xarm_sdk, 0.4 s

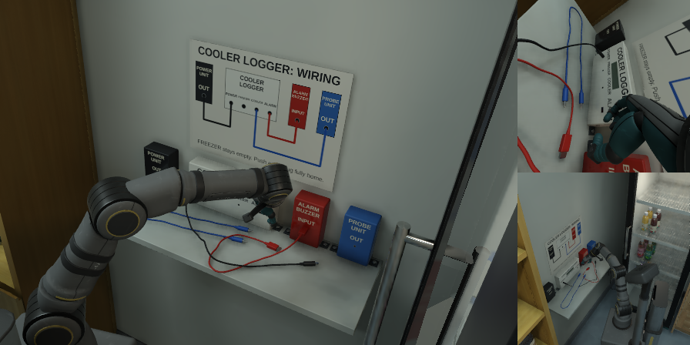R 442 -332 84, 21 -27 -94, 81 59 1, 14, tips 14 21 91, 14 58 91, 6 36 62. Base. Camera -459 -454 746, 85 15 -51, 21 -97 7
arm.set_servo_cartesian([441.9, -331.7, 83.9, 179.6, 19.8, 126.1])
arm.set_gripper_position(144)
arm.move_thumb(14.3, 20.9, 90.7)
arm.move_index(14.2, 58.0, 91.3)
arm.move_middle(5.5, 36.3, 61.9)
base.move(0.0, 0.0, 0.0)

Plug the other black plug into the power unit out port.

arm.set_servo_cartesian([399.9, -423.5, 63.2, 179.7, 21.2, 106.3])
arm.set_gripper_position(143)
arm.move_thumb(14.3, 21.0, 90.7)
arm.move_index(14.0, 58.6, 91.4)
arm.move_middle(5.5, 36.9, 61.3)
base.move(0.1, 0.0, 0.0)
